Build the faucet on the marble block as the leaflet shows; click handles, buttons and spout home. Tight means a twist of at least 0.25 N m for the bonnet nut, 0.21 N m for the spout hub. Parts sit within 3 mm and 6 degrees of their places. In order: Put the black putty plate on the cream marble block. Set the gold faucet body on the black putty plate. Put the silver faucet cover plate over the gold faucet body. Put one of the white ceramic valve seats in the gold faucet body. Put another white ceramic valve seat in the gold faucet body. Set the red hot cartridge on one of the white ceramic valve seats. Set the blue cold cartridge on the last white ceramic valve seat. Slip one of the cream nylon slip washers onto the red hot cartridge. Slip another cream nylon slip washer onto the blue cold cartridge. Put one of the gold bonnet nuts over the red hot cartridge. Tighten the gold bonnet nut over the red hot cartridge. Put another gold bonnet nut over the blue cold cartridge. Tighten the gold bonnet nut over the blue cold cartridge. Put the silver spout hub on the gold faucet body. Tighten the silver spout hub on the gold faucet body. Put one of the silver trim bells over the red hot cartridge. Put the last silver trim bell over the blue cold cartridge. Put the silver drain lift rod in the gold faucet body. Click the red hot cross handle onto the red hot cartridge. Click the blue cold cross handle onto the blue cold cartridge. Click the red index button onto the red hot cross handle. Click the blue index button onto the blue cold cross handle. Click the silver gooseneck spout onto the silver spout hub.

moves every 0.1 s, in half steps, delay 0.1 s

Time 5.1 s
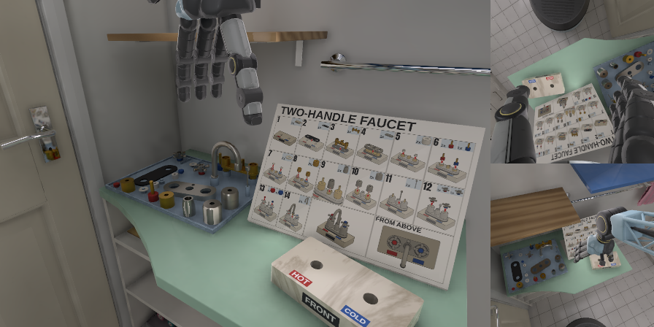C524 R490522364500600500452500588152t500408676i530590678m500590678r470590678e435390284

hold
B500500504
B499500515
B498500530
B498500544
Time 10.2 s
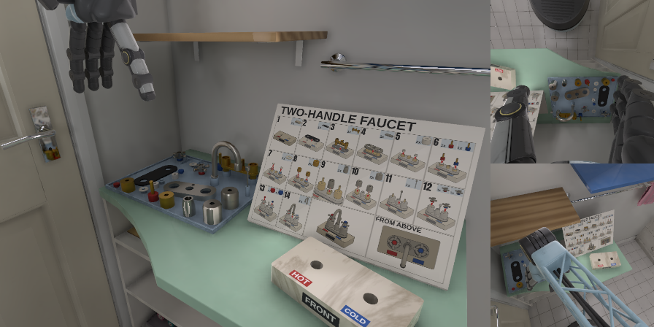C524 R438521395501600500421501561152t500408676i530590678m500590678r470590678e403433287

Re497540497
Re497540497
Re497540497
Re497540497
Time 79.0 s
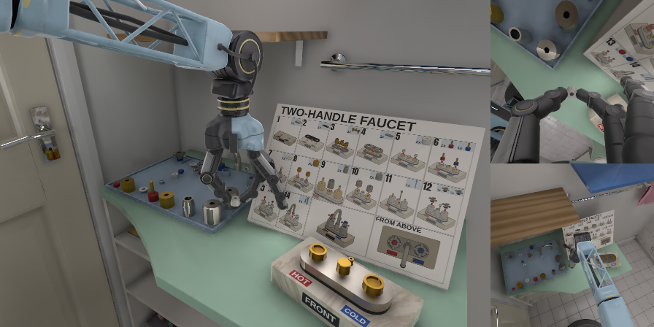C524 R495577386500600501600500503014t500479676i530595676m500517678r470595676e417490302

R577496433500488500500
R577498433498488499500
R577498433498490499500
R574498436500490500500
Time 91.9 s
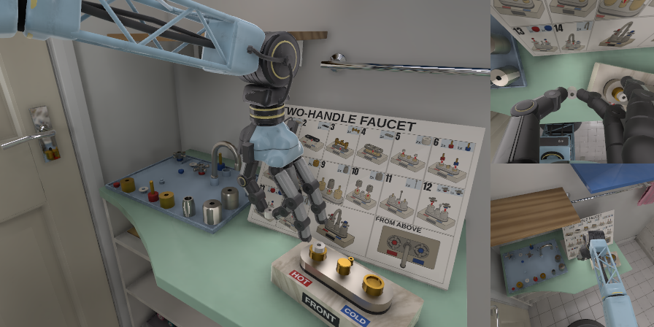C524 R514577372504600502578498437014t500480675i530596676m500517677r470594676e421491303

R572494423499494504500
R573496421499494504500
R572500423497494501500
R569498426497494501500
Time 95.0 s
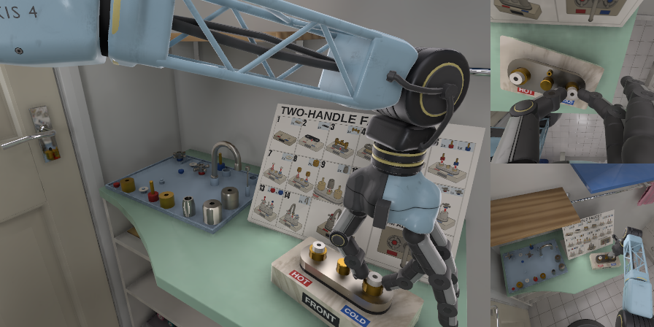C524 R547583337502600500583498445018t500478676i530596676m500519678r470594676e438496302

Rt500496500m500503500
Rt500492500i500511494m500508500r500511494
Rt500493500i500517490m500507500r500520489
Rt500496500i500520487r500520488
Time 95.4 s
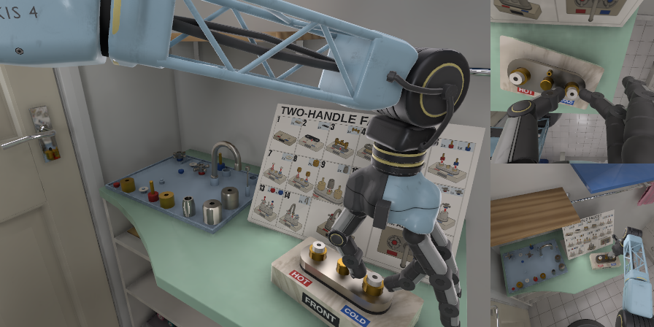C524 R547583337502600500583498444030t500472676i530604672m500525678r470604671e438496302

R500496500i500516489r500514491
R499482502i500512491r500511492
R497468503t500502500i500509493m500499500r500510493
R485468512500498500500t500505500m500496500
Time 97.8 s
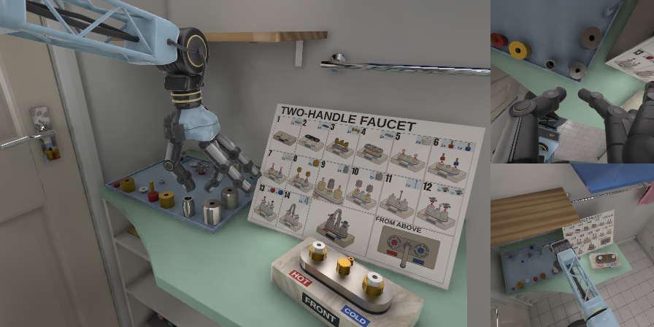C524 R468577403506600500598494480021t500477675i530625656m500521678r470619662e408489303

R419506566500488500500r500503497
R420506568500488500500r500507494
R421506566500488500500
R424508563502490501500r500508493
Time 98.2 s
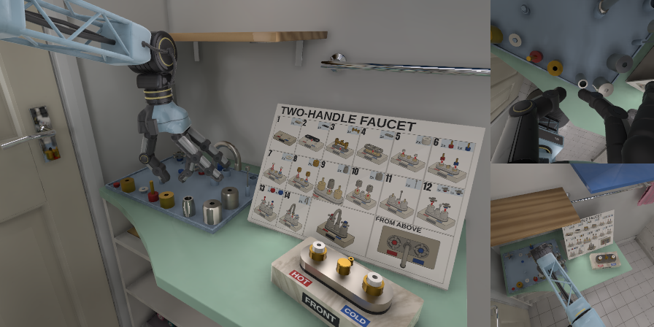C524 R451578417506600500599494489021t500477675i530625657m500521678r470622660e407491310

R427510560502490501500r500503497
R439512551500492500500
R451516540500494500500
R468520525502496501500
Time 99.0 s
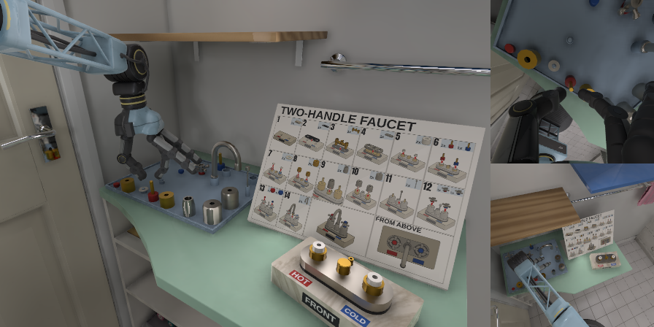C524 R435584430507600501600493497021t500477675i530625657m500521678r470625657e405494319

hold
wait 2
R500510500498500499500
R500522500
R500524500
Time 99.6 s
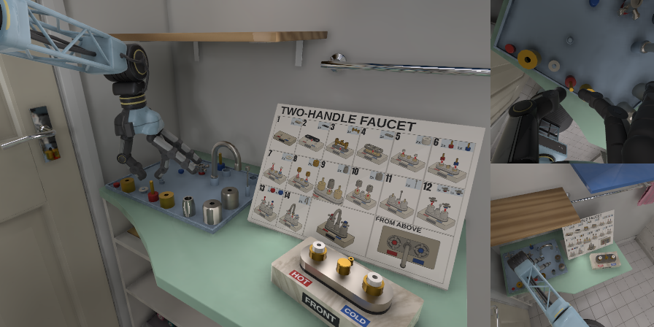C524 R434584430507600501600493497021t500477675i530625657m500521678r470625657e405494320

R501520498
R501518498e508500501
R500518500
R500514500
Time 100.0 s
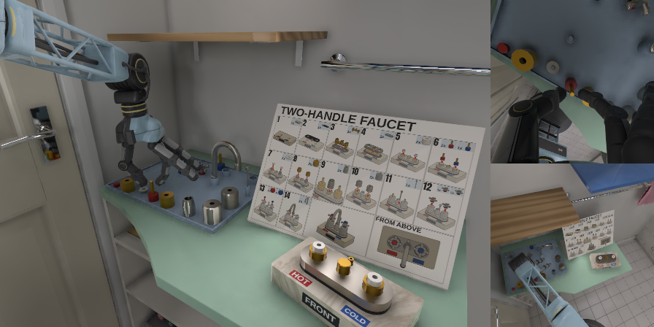C524 R435589430507600500600493497021t500477675i530625657m500521678r470625657e406495321

R498510499
R501504498
hold
Rt500501500m500498500
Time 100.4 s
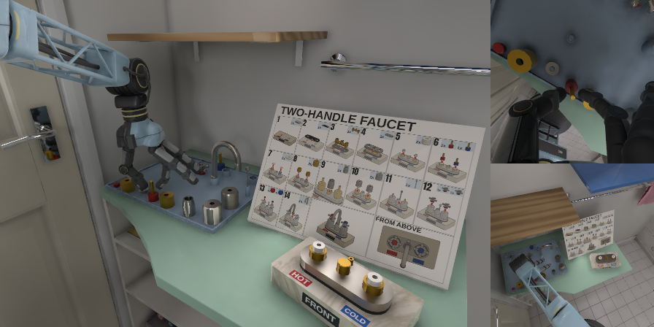C524 R434591430507600500600493497021t500477675i530625657m500521678r470625657e406495321

R500500500t500504500m500495500
Rm500495500
Rt500504501m500495500
Rt500504501m500495500
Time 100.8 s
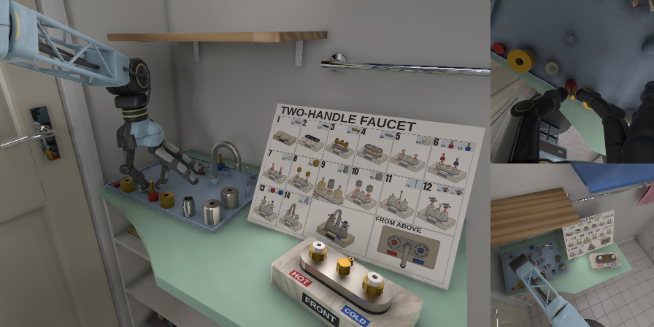C524 R434591430507600500600493497012t500480676i530625657m500516678r470625657e406495321

Rt500504500m500495500
Rt500506500m500495500
Rt500502499m500498499
Rt500505498i500497503m500492496r500497503
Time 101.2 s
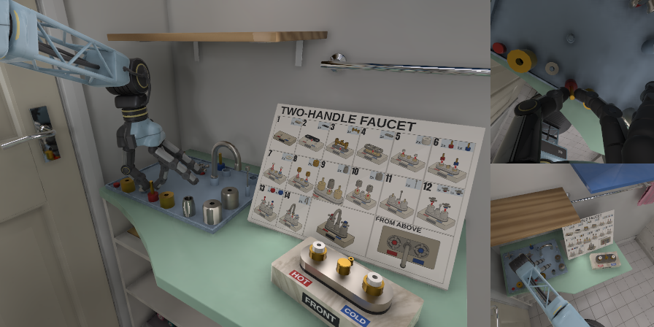C524 R434591430507600500600493497007t500483676i530625657m500513679r470625657e406495321

Rt500509496i500493506m500485493r500493506
Rt500511495i500493506m500482492r500493506
Ri500492506r500492506
Rt500511495i500492506r500492506
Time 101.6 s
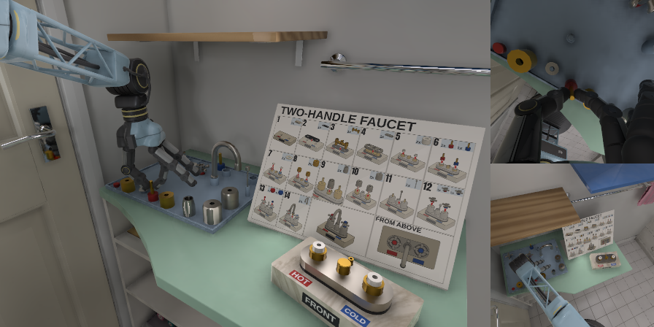C524 R434591430507600500600493497004t500484676i530618663m500512678r470617663e406495321

Ri500492506r500492506
Ri500492505r500492505
R500496500i500492505r500492505
R503480497500498500500i500492505r500492505
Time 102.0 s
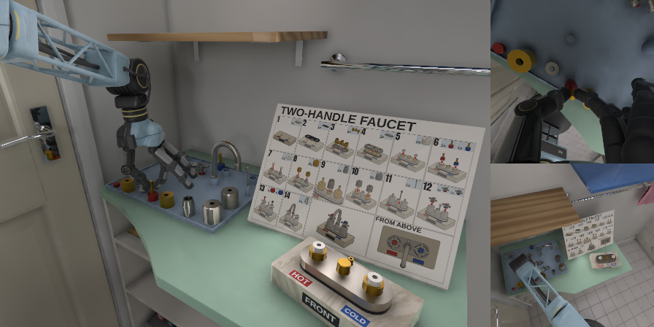C524 R434591430507600500600493497004t500485675i530607670m500512678r470607670e406495321

R509460492500496500500i500492505r500492505
R522446480500492500500
R538440468500488500500
R556440453500484500500
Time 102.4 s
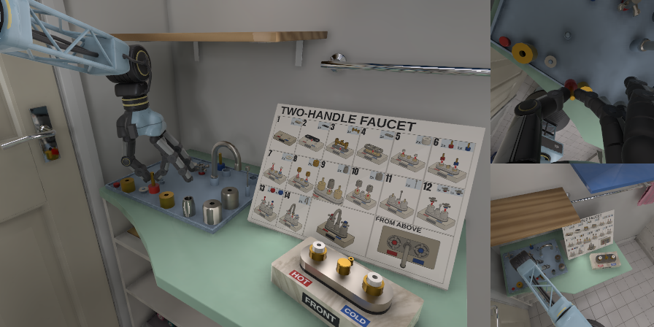C524 R438582427507600501600493501004t500485675i530600674m500512678r470600674e406494318

R570448443500482500500
R578458437500482500500
R583468435499482502500
R585478436499480502500
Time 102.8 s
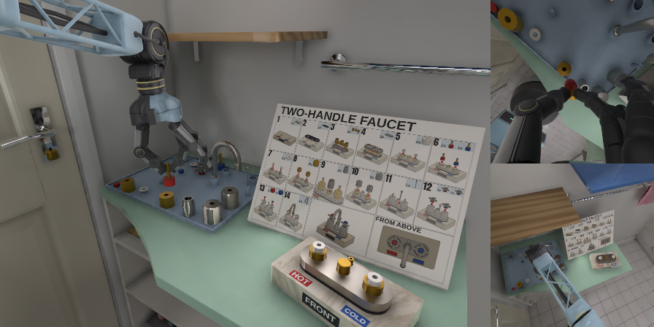C524 R455571413506600502598494517004t500485675i530600675m500512678r470599675e408490306

R585484434500480500500
R586488432498482499500
R586488432498482499500
R587490434501482498500
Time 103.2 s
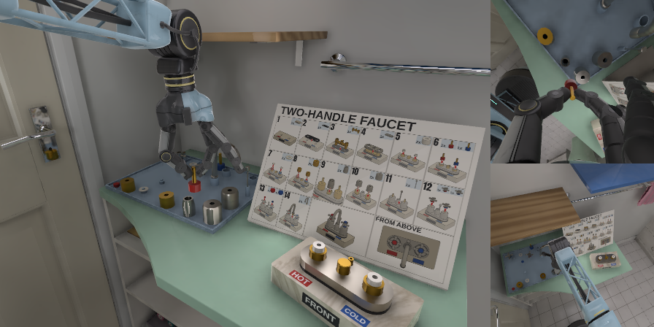C524 R472569400505600503595494529004t500485675i530600675m500512678r470599675e409489301

R587492434501482498500
R587494434498482499500
R587494434498484499500
R587496434501484498500
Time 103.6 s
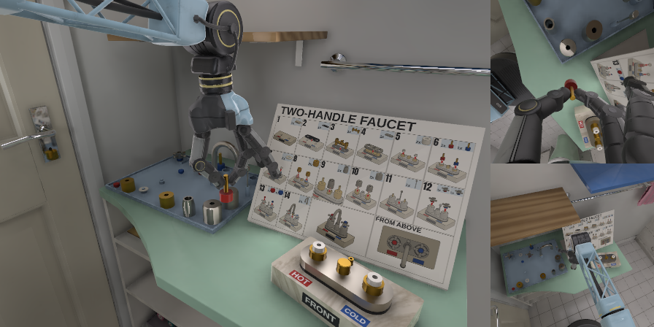C524 R491567386505600504590494542004t500485675i530600675m500512678r470599675e412488297

R585496434501482498500
R586498432498482499500
R585498434498482499500
R585498436499482497500
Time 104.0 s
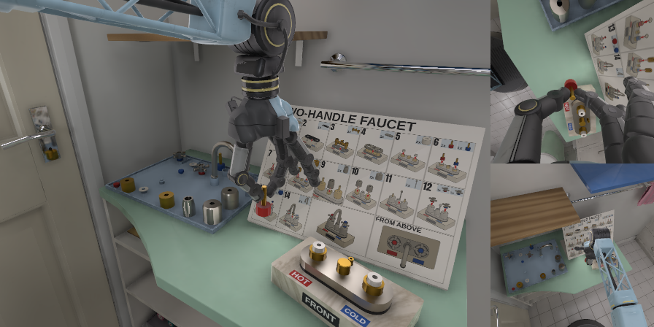C524 R512566370505600504583494556004t500485675i530600675m500512678r470599675e419489295

R580500438501484498500
R570504448501486498500
R557506456499488497500
R538510468498492499500
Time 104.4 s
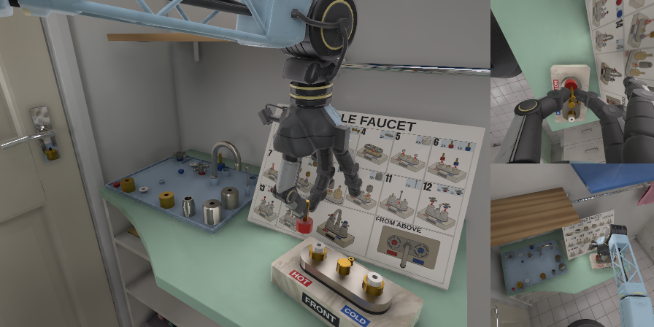C524 R527567358505600505576493565004t500485675i530600675m500512678r470599675e425491296

R525514481500496500500
R511510491
hold
R500500500
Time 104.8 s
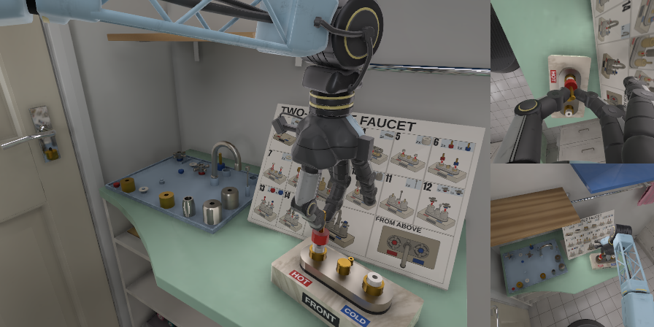C524 R530569355504600505574493566004t500485675i530600675m500512678r470599675e427491296

hold
hold
hold
R499500502499500497500
R497502501
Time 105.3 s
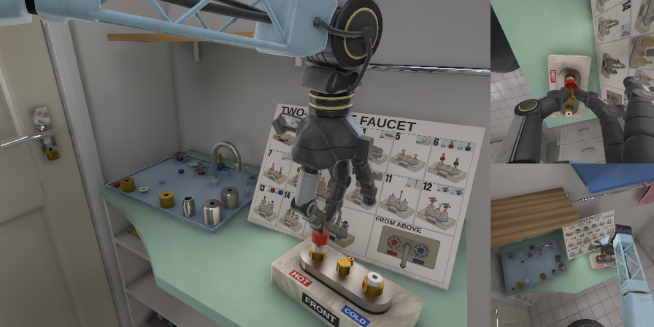C524 R531569355505600505575493566004t500485675i530600675m500512678r470599675e427491296

R497506501501500498500
R500510500501500498500
R500510500
R499510502
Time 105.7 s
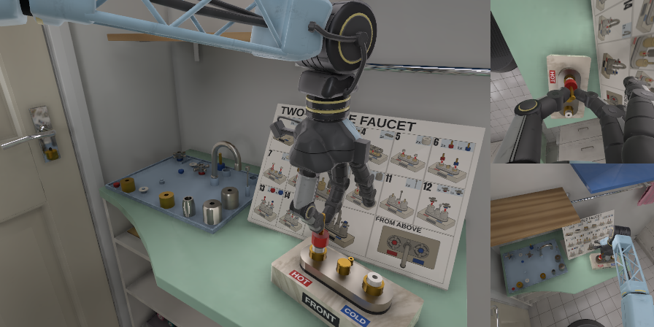C524 R530571356507600505574492566004t500485675i530600675m500512678r470599675e426491296

R500512500
R498512499
R498510499
R500510500
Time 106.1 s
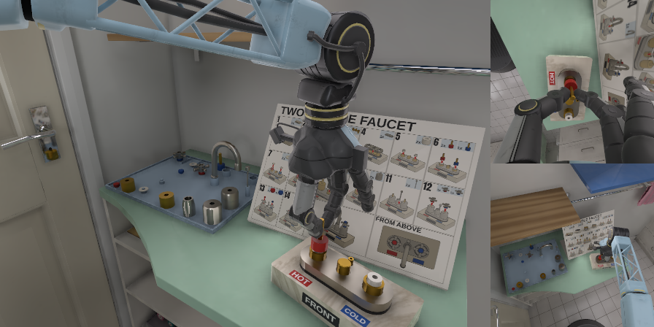C524 R530573356507600505574492566004t500485675i530600675m500512678r470599675e426491296

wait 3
R500502500t500508497m500485494
Rt500503499m500494498
Rt500499500m500501500
hold
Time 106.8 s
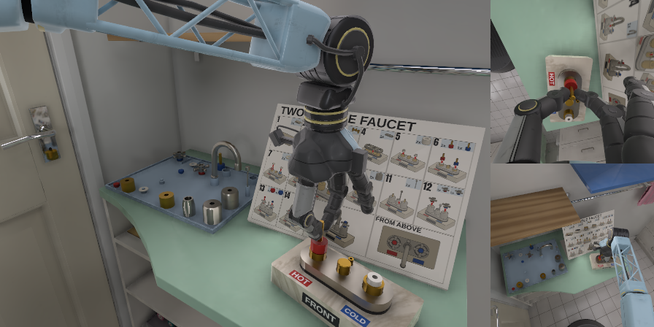C524 R530574356507600505574492566006t500484675i530600675m500513678r470599675e426491296

Rt500499500
Rt500499500m500501500
Rt500497500m500502500
Rt500493500i500507496m500507500r500507496
Rt500494500i500514491r500514491
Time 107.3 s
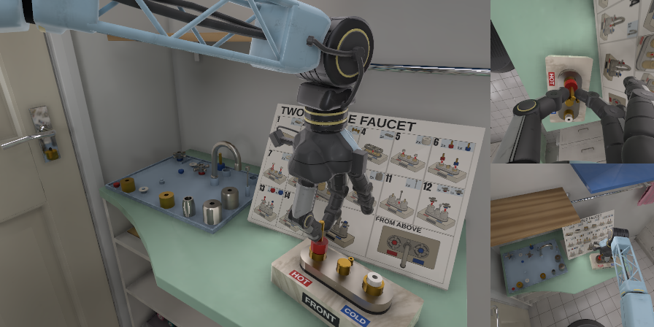C524 R530574356507600505574492566011t500481676i530600675m500516678r470600675e427491296

Rt500497500i500519487r500519487
R500498500t500499500i500516488r500516488
R500484500i500511491r500511491
R497470503i500507494r500507494
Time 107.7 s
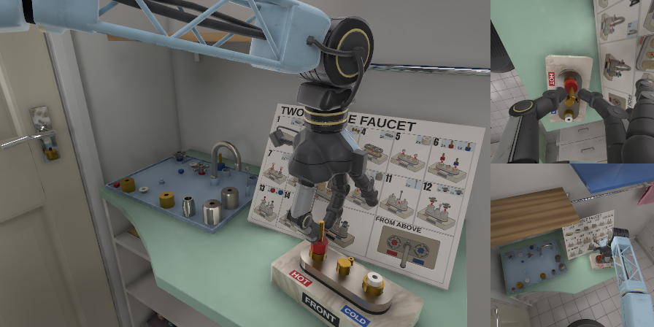C524 R530574356507600505574492566021t500477676i530617663m500521678r470617663e427491296

R487466513503502499500
R475474525504504499500
R458480543507508498500r500501499
R445486558508510496500
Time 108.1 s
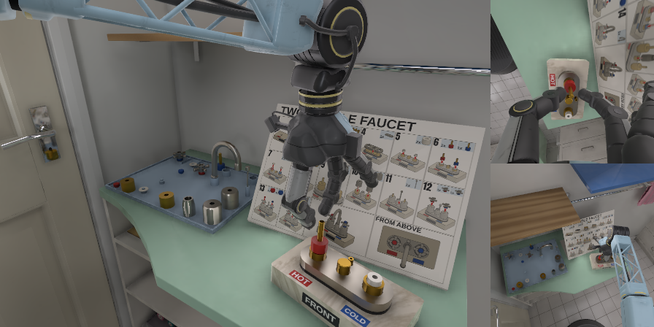C524 R526567360507599507576490564021t500477676i530624657m500521678r470624657e423490295

R433488568510512495500
R429492573512514496500
R427494575514512496500
R426494577514512496500
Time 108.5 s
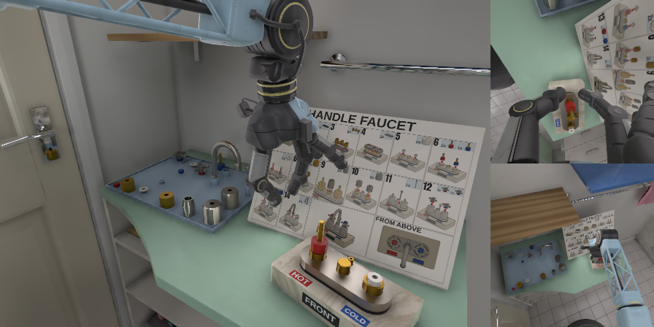C524 R514565373512598513581483557021t500477676i530624657m500521678r470624657e416488293

R428494577513514498500
R429496580513512498500
R431498580514512496500
R431498580513512498500
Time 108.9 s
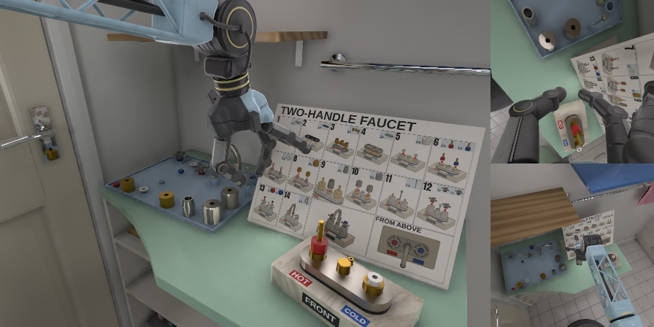C524 R497564392516596522586475545021t500477676i530624657m500521678r470624657e409487291

R434500583513512498500
R438502585513512498500
R437502587515512499500
R442504586515512499500
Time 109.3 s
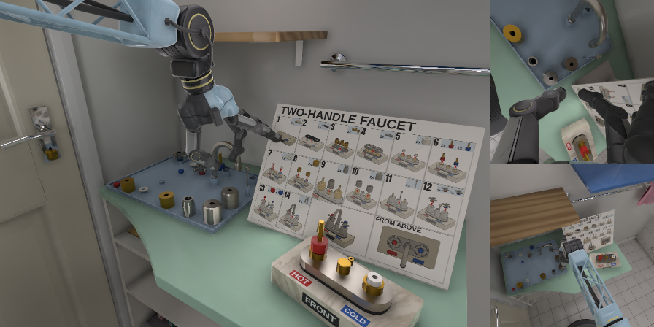C524 R482564411520594529589470534021t500477676i530624657m500521678r470624657e407487295

R445508589515512501500
R450512593513514500500
R458516594512514502500
R461518597514514503500
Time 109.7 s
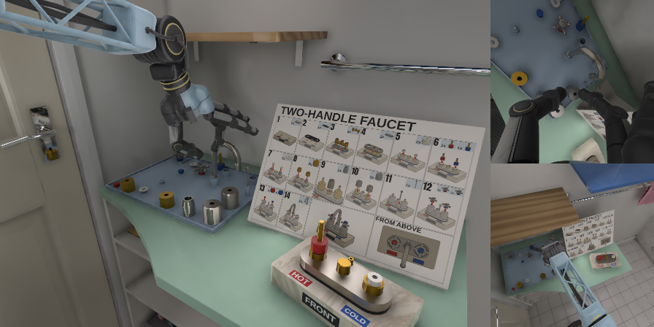C524 R472566428523591535592468523021t500477676i530624657m500521678r470624657e408488301

R472526598516514503500
R480532599515516505500
R496540596512518508500
R509544594511518512500
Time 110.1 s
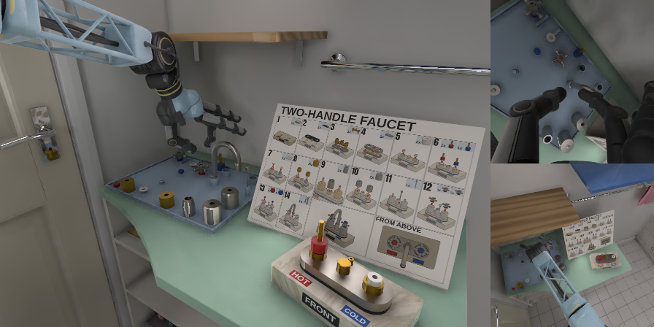C524 R465572452525588541595470507021t500477676i530624657m500521678r470624657e411495319

R524542586510518514500
R534536575509518518500
R536524556505516516500
R535514541501514515500
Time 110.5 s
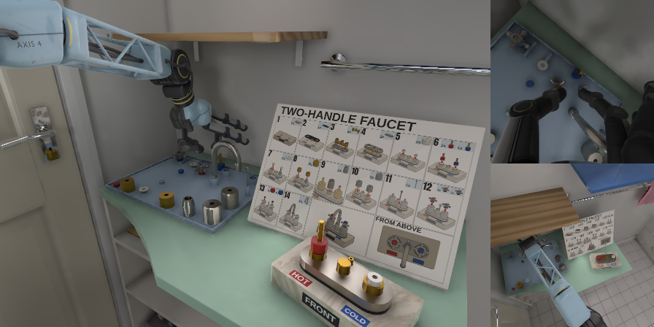C524 R469580468521588542598480494021t500477676i530624657m500521678r470624657e416502332

R527506532500512513500
R525506527501510511500
R520508522499508510500
R518510515499506508500
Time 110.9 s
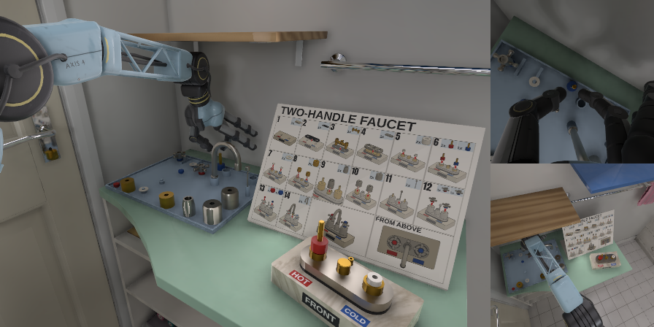C524 R476582477515590540598491484021t500477676i530624657m500521678r470624657e423511344

R509508509
hold
R500498500500500500500
hold
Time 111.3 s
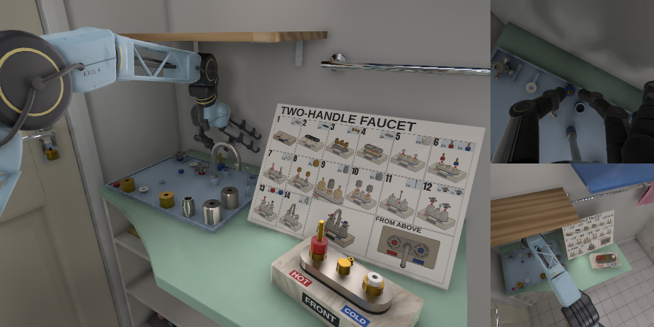C524 R477583479514591539598493482021t500477676i530624657m500521678r470624657e425513345

hold
hold
R498512499
R497522501
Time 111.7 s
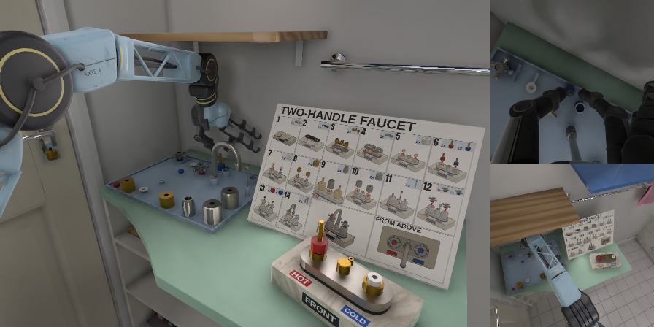C524 R478583479513591539598493482021t500477676i530624657m500521678r470624657e425513345

R499524502
R500518500
R500516500
R500518500
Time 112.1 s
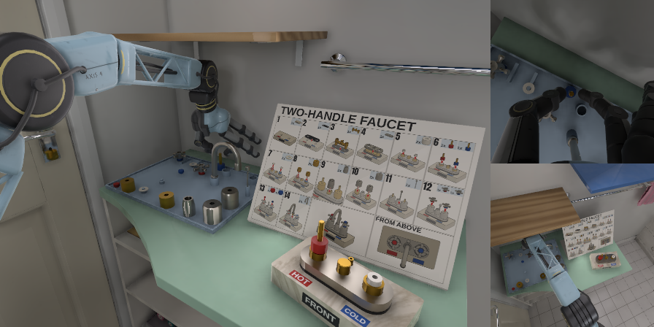C524 R477588479513591539598493482021t500477676i530624657m500521678r470624657e425513346

R500516500
R500510500
hold
hold
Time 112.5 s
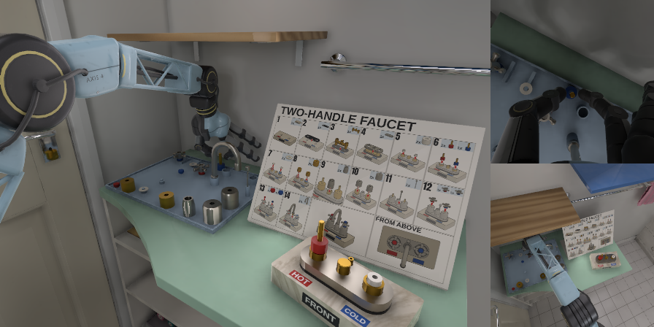C524 R477591479513591539598493482021t500477676i530624657m500521678r470624657e425514346

Rt500501500m500498500
Rt500505500m500495500
Rm500495500
Rt500505500m500495500
Rt500505500m500495500
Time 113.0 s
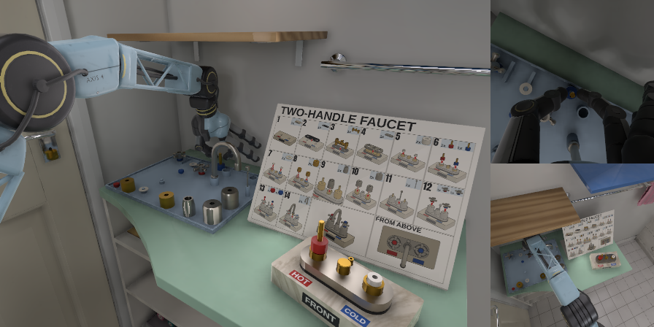C524 R477591479513591539598493482013t500481676i530624657m500517678r470624657e425514346

Rt500505500m500495500
Rt500505500m500495500
Rt500502499m500495498
Rt500505497i500495504m500489495r500496504
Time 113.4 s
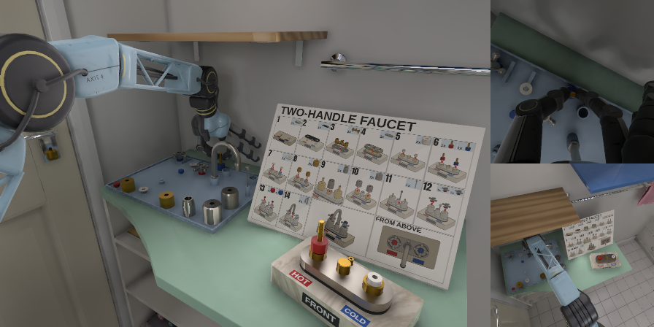C524 R477591479513591539598493482006t500484676i530624657m500514679r470624657e425514346

Rt500510495i500493506m500483491r500493506
Rt500511495i500492506m500483492r500493506
Ri500492506r500492506
Rt500511496i500492506r500492506
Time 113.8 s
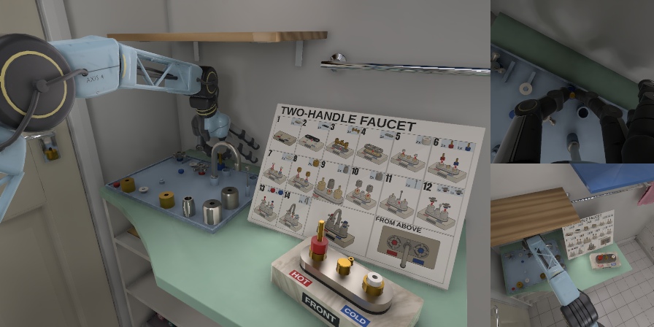C524 R477591479513591539598493482004t500485675i530615664m500512678r470617663e425514346

Ri500492505r500492506
Ri500492505r500492505
R499496497i500492505r500492505
R497482497i500492505r500492505
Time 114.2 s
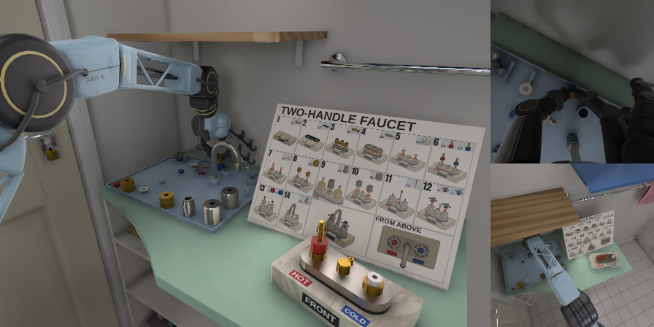C524 R477591479513591539598493482004t500485675i530606670m500512678r470607670e425514346

R494466492503496499500i500492504r500492505
R482456479507490492500i500493504r500494503
R472450463509486486500i500494503r500497501
R463444448509482484500
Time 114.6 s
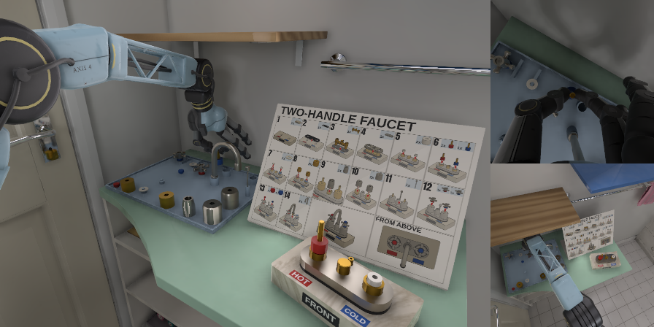C524 R475584476515589543599490486004t500485675i530598675m500512678r470599675e423510342

R464446437510480482500r500497501
R468446432509480484500
R473448430506480487500
R488450422501480490500
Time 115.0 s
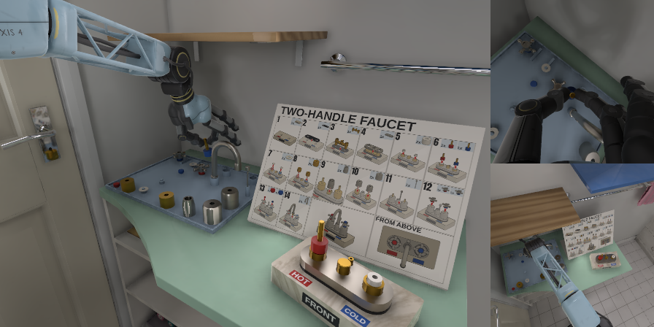C524 R467571461519583553597477502004t500485675i530595676m500512678r470596676e413495318

R499450415499482491500
R509458415498484493500
R521466412497484497500
R534474410496484499500
